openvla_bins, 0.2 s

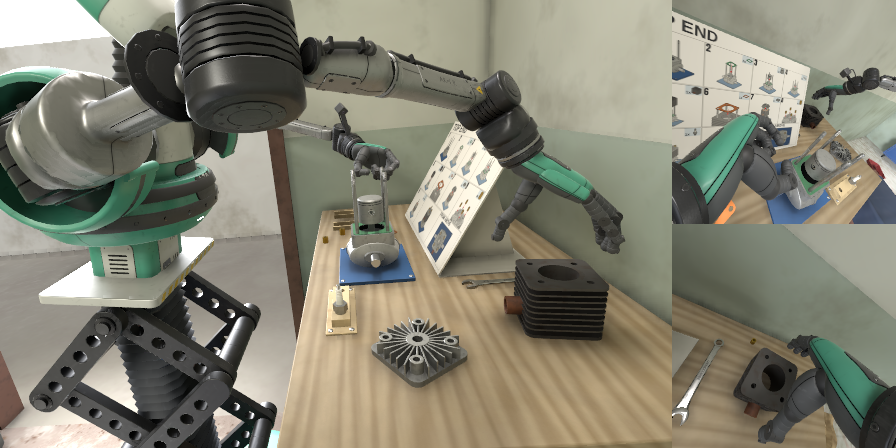R 308 23 555, 5 93 37, 97 5 -24, 96, tips 15 -22 118, 21 115 118, 4 116 120, -12 117 116, -28 114 95. L 92 -113 901, -12 72 -68, -98 3 20, 13, tips 17 -27 106, 17 -67 108, 6 -44 74, -10 -40 66, -22 -39 59. Base. Camera 347, -9 -95 -30

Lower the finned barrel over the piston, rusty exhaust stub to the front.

134 131 124 119 125 119 255 128 128 128 128 128 128 128 128 128 128 128 128 128 128 128 128 128 128 128 128 128 35 128 128 128 128 128 128 128 128 128 128 128 128 128 128 128 128 128 128
